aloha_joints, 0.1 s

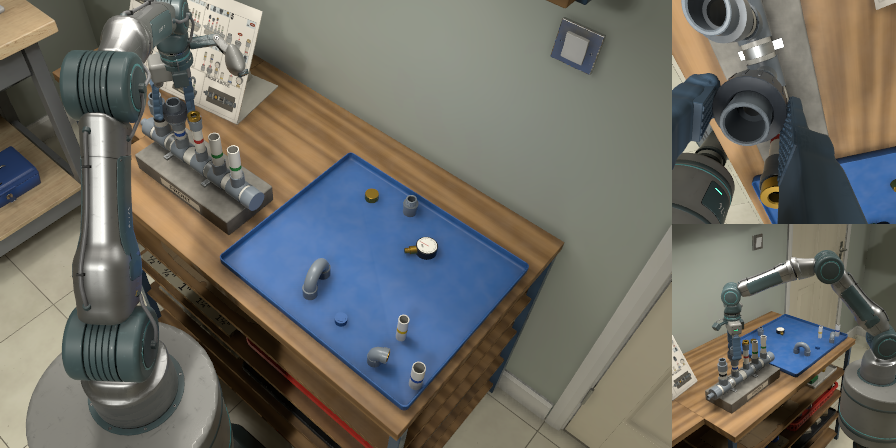R joints -38 35 79 0 66 162, 523 389 202, 0 1 -100, 83 -55 0, 54. Torso joints 96. Base. Camera -138 -607 1209, 48 40 -78, 65 -76 1
[-0.666, 0.604, 1.371, 0.005, 1.156, 2.823, 0.60, 0.096, 0.000, 0.000, 0.000]

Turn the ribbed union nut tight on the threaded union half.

[-0.666, 0.604, 1.373, 0.003, 1.164, 2.925, 0.60, 0.096, 0.000, 0.000, 0.000]
